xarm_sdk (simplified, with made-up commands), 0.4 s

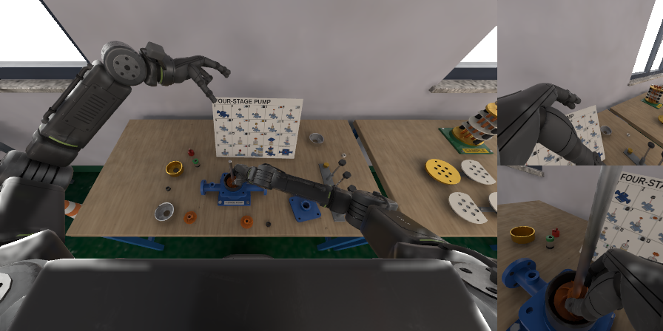R 452 65 915, -12 47 -87, 97 26 1, 8, tips 13 25 104, 13 52 105, 5 37 56, -8 35 50, -18 34 45. L 537 76 1284, -12 -77 -63, -95 28 -15, 81, tips 13 11 103, 20 -89 104, 5 -90 105, -8 -34 56, -18 -33 50. Base. Head 0 57. Camera 124 1 1538, 54 0 -84, 0 -100 0
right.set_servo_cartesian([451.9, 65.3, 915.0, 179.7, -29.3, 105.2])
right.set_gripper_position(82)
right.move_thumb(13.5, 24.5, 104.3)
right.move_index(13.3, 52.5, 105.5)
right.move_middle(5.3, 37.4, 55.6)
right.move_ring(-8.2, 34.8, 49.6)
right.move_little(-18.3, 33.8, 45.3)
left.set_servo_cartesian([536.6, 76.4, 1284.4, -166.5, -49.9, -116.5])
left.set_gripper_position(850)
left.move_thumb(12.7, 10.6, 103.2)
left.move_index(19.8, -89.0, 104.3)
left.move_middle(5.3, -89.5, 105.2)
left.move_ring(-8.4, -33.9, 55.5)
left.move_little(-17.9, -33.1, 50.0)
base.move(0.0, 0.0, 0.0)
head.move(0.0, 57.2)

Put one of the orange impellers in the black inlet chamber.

right.set_servo_cartesian([451.7, 65.9, 914.7, 179.6, -29.3, 105.3])
right.set_gripper_position(0)
right.move_thumb(14.6, 30.5, 103.4)
right.move_index(13.3, 46.5, 104.5)
right.move_middle(5.3, 37.4, 55.7)
right.move_little(-18.1, 33.8, 45.5)
left.set_servo_cartesian([539.1, 197.7, 1222.0, -160.2, -42.8, -106.5])
left.move_thumb(12.7, 10.3, 103.3)
left.move_middle(4.8, -89.5, 105.3)
left.move_ring(-8.4, -33.8, 55.3)
left.move_little(-17.2, -33.1, 50.5)
base.move(-0.2, 0.1, 0.0)
